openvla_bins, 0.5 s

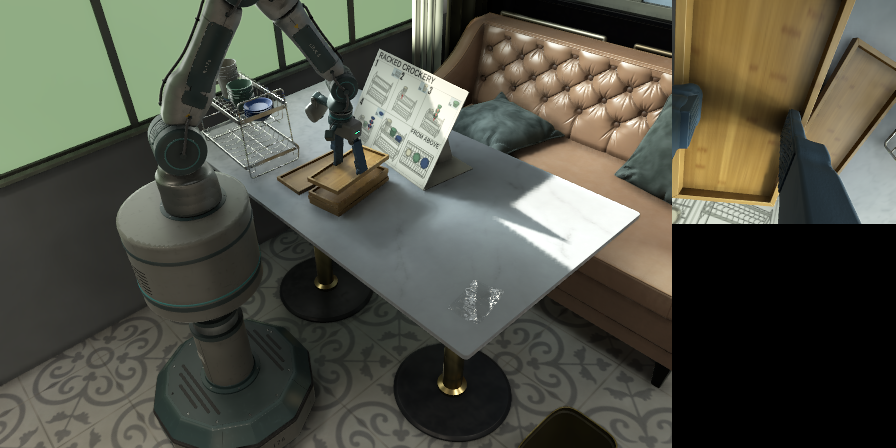R 11 -182 1651, -1 74 68, -75 -46 48, 73. Base. Camera 1717, -7 -78 -62

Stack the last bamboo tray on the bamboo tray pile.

129 137 135 128 128 128 216 128 128 128
